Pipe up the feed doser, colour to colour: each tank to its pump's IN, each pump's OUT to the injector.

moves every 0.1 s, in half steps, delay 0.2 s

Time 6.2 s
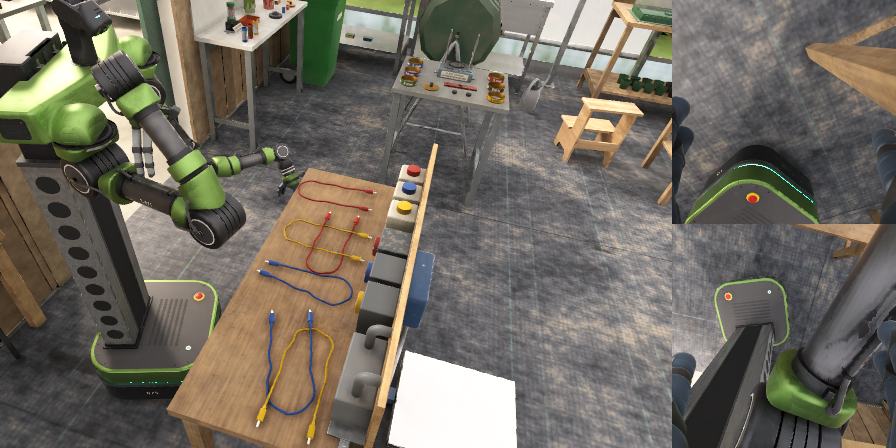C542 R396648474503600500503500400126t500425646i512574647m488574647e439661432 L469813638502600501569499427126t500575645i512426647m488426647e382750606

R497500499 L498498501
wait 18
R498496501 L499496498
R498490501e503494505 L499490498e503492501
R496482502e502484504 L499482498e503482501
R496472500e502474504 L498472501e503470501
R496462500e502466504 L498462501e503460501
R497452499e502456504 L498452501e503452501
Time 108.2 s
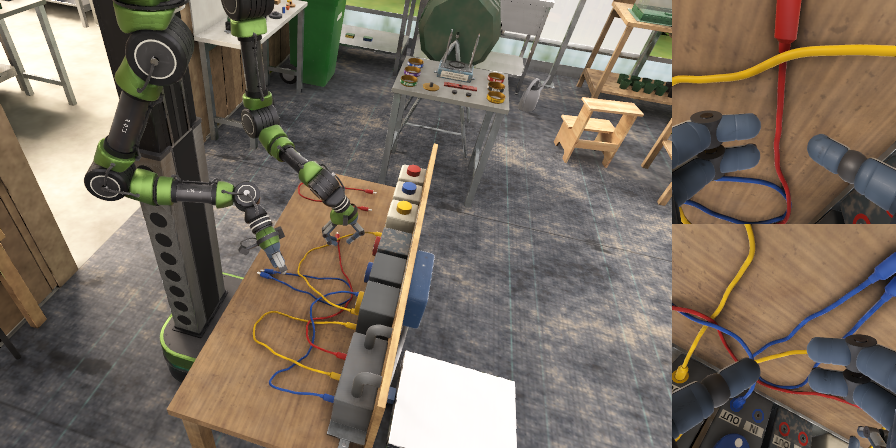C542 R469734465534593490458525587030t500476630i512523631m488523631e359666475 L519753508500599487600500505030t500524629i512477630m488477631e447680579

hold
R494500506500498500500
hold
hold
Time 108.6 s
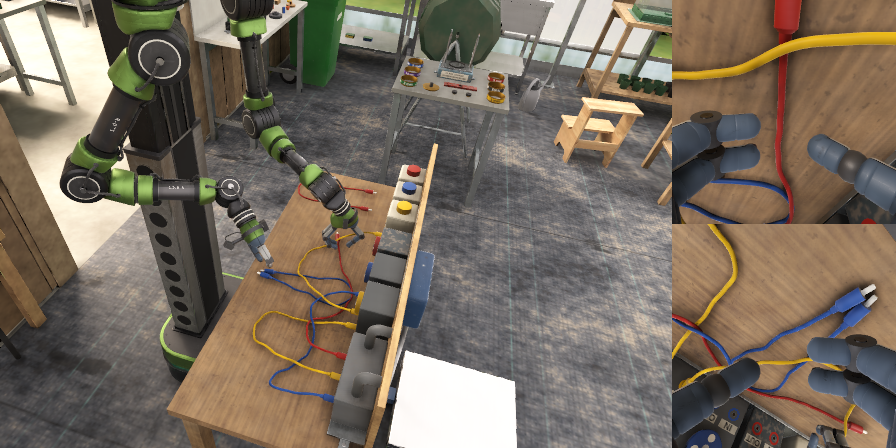C542 R463734468535593490453526584030t500476630i512523631m488523631e355662467 L519753507500599486600500505030t500524629i512477630m488477631e447680579

hold
hold
hold
R499498503
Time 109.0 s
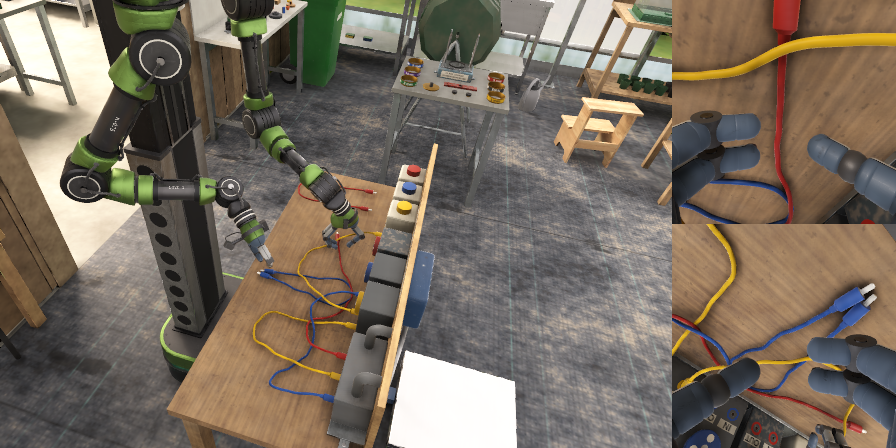C542 R463734468535593491453526585030t500476630i512523631m488523631e355662467 L519753507500599486600500505030t500524629i512477630m488477631e447680579

hold
hold
hold
L495516503t500497500i500503500m500503500
L490532503t500498499i500501500m500502499
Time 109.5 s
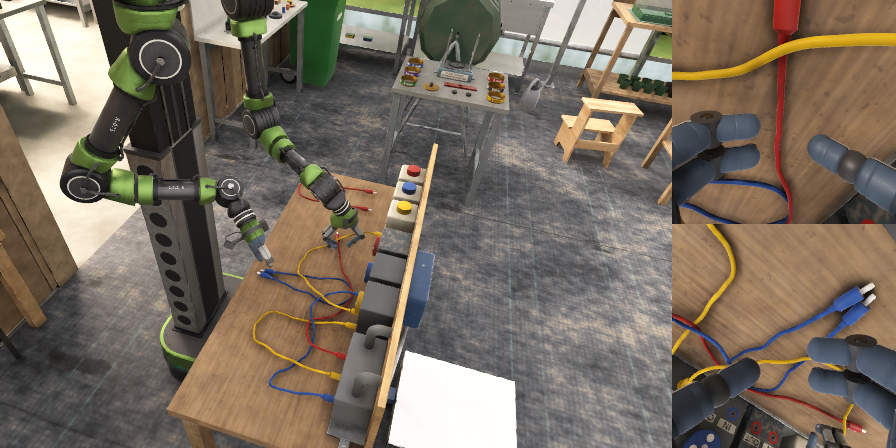C542 R463734468535593491453526585030t500476630i512523631m488523631e355662467 L519753507500599486600500505030t500524629i512477630m488477631e447680579

L490544503t500498500i500503500m500502500
L495544503499502498500t500497499m500502500
L497538504t500499500m500501500
L499530503t500498499i500502499m500502499
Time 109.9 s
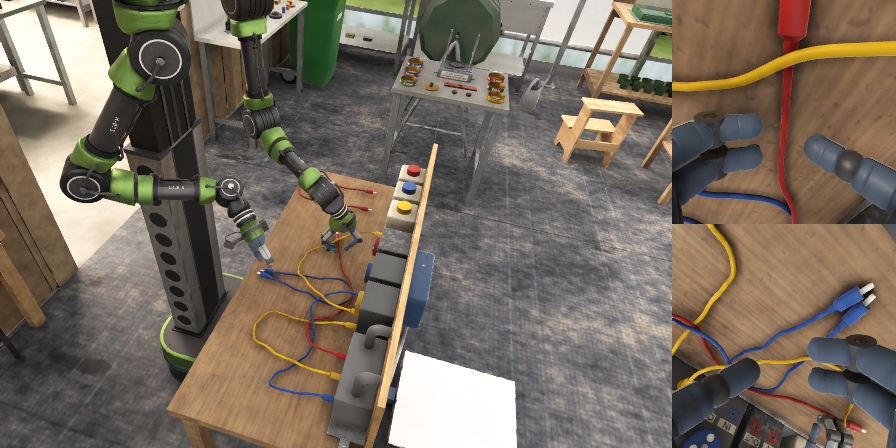C542 R463734468535593491453526585030t500476630i512523631m488523631e355662467 L518759508500599486600500505025t500521629i512480630m488480630e447680578

L498518501t500498501i500503501m500503501
Lt500496501i500504501m500504501
Lt500496501i500504501m500504501
Lt500496501i500505501m500505500
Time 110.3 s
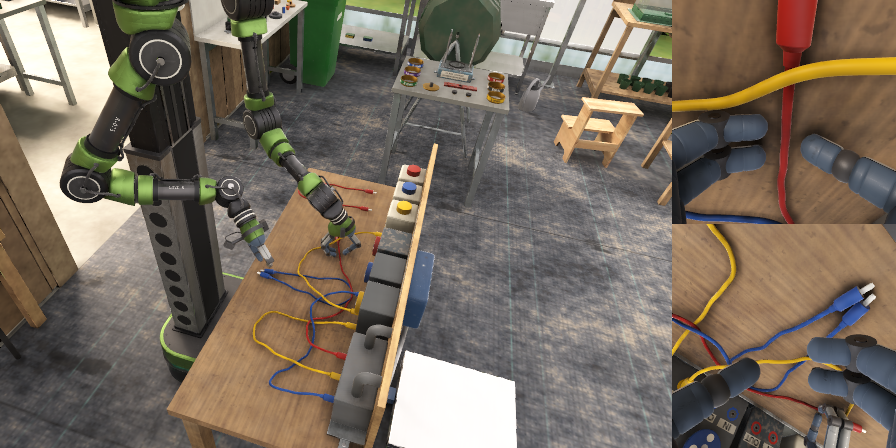C542 R463734468535593491453526585030t500476630i512523631m488523631e355662467 L518763508501599486600500504019t500518629i512482630m488483631e448680577

Lt500495500i500505500m500506499
Lt500495500i500505500m500506499
Lt500495500i500505500m500505500
Lt500496500i500505500m500505500
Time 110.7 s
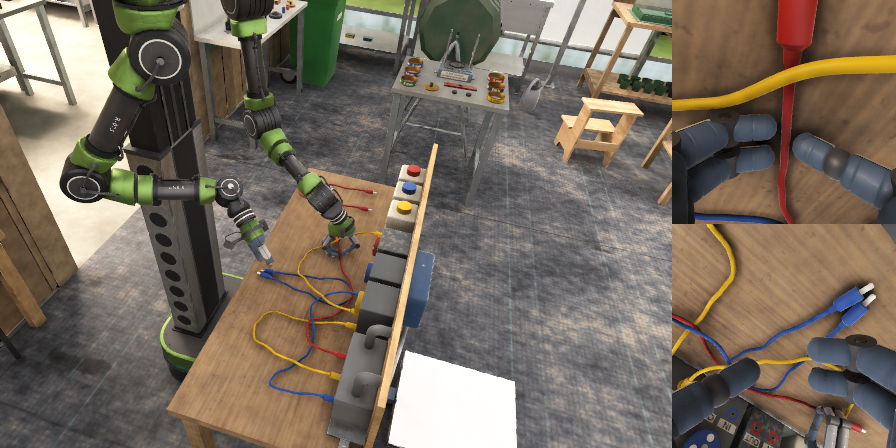C542 R463734468535593491453526585030t500476630i512523631m488523631e355662467 L518763508501599486600500504007t500513629i512488630m488489630e448680577

Lt500496500i500505500m500505500
Lt500496500i500505500m500505500
Lt500495500i500505500m500505500
Lt500500499i500506500m500506500
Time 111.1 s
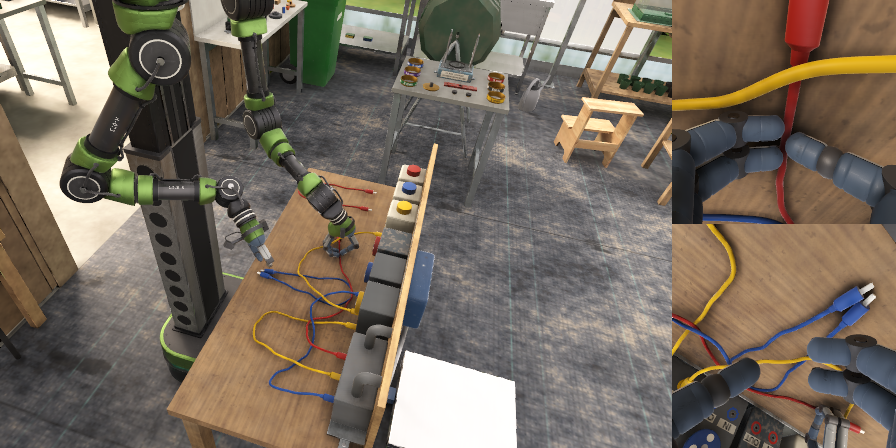C542 R463734468535593491453526585030t500476630i512523631m488523631e355662467 L518763508501599486600500504000t500510630i512492631m488493631e448680577

Lt500498499i500502499m500502499
Lt500494496i500504497m500505496
L501504502t500490494i500506496m500506495
Lt500488493i500508495m500508495
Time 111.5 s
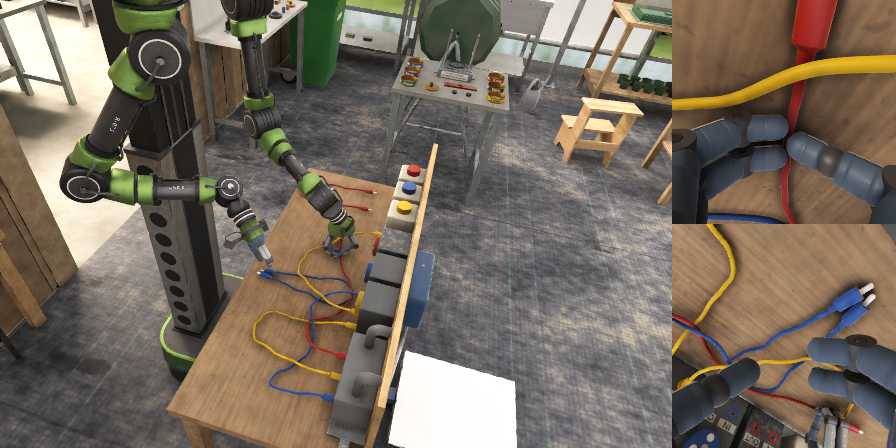C542 R463734468535593491453526585030t500476630i512523631m488523631e355662467 L518763508501599486600500504000t500510630i512493631m488495632e448680577

hold
Lm500508495
hold
hold
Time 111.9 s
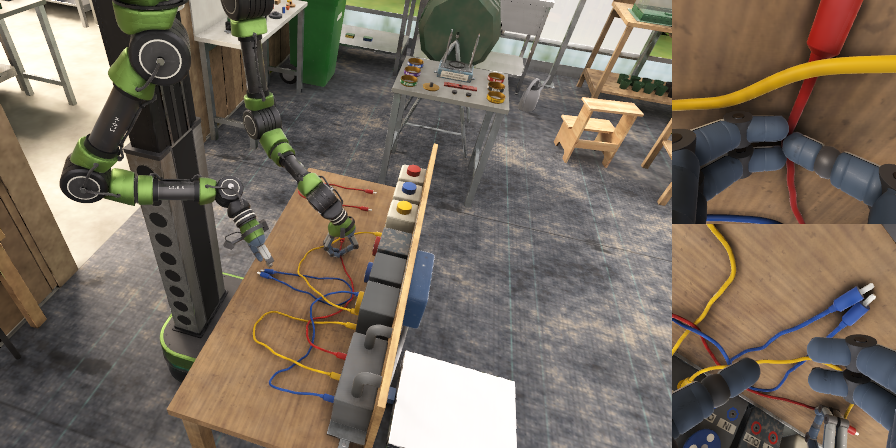C542 R463734468535593491453526585030t500476630i512523631m488523631e355662467 L518763508501599486600500504000t500508629i512494630m488495631e448680577

hold
L496492480
L493482456
L488478431500510500500
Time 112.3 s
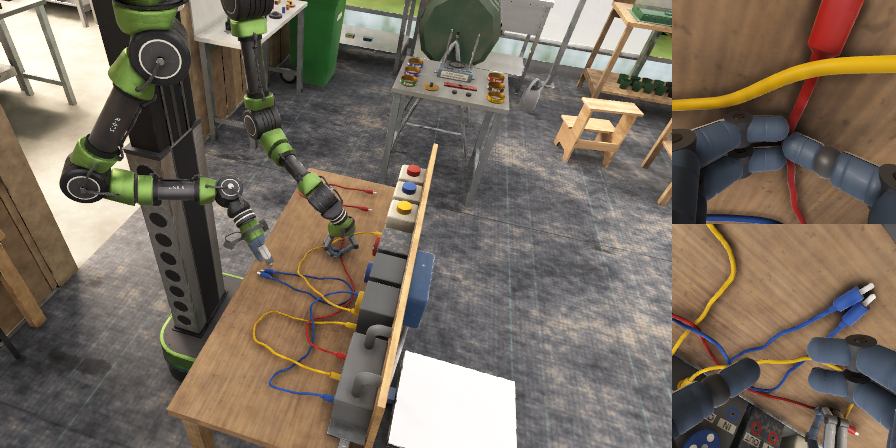C542 R463734468535593491453526585030t500476630i512523631m488523631e355662467 L518763507501599486600500504000t500508629i512494630m488495631e448680577

L485480417500520500500t500492495i500506497m500507496
L482488407500530500500t500495497i500504498m500505497
L483492405500532500500t500496498i500503498m500504498
L483496414500530500500
